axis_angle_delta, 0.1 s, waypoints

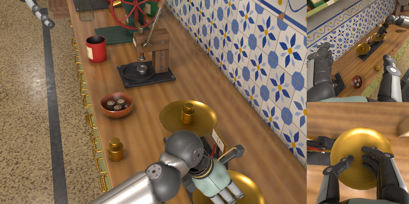R 747 -132 141, 54 6 -84, 12 -99 0, 19, tips 0 -20 145, 23 18 146, 0 17 146, -23 18 146. L 446 313 489, 80 -50 -34, -60 -68 -41, 126, tips 0 76 145, 23 -74 147, 0 -74 147, -23 -74 147. Camera 433 -572 810, 22 76 -61, 96 -28 0

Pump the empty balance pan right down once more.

right position: 0.0 0.0 1.8; rotation: 0.99 -0.14 0.08 0.4; gripper: 2.0; thumb: 0.0 0.0 0.0; index: 0.0 0.0 0.0; middle: 0.0 0.1 0.0; ring: 0.0 0.0 0.1
left position: 0.0 0.0 0.0; rotation: 0.88 -0.44 -0.17 0.1
